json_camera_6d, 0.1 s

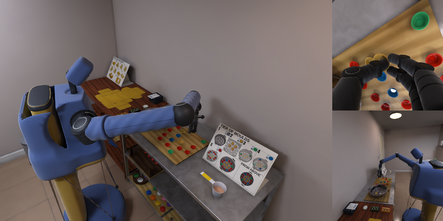R 201 155 1635, -5 70 71, 11 71 -69, 0, tips 0 -9 176, 15 9 177, -15 9 178. Base. Camera 1093, 2 -85 -52
{"arm": {"position": [0.201, 0.155, 1.635], "rotation": [0.993, -0.042, 0.114, 0.110, 0.714, -0.691], "gripper": 0.000, "thumb": [0.000, -0.009, 0.176], "index": [0.015, 0.009, 0.177], "middle": [-0.015, 0.009, 0.178]}, "base": [0.000, 0.000, 0.000]}

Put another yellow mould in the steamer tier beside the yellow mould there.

{"arm": {"position": [0.168, 0.122, 1.649], "rotation": [0.992, -0.039, 0.118, 0.111, 0.712, -0.693], "gripper": 0.000, "thumb": [0.000, -0.005, 0.175], "index": [0.015, 0.005, 0.176], "middle": [-0.015, 0.006, 0.177]}, "base": [0.000, 0.000, -0.001]}
